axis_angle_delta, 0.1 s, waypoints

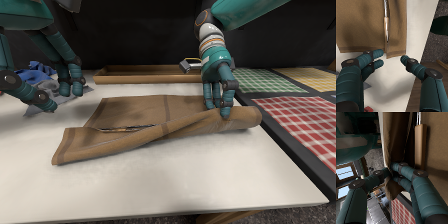R 369 -128 59, -81 1 -58, 58 0 -81, 0, tips 0 -11 144, 12 2 145, -12 1 145. L 360 165 117, -8 0 -100, -100 -1 8, 33, tips 0 25 145, 12 -24 147, -12 -24 146. Base. Head -3 40. Camera 193 -4 213, 77 -4 -64, -5 -100 0

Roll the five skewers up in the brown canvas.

right position: 1.2 0.0 0.5; rotation: 0.03 -1.00 0.01 9.7; thumb: 0.0 0.8 -0.4; index: 0.0 -0.6 -0.3; middle: 0.0 -0.6 -0.3
left position: 0.0 0.0 0.1; rotation: -0.25 0.97 -0.05 0.3; gripper: 3.3; thumb: 0.0 0.0 0.0; index: 0.0 0.0 0.0; middle: 0.0 0.1 0.0
base: 0.0 0.0 0.0
head: 0.1 -0.2
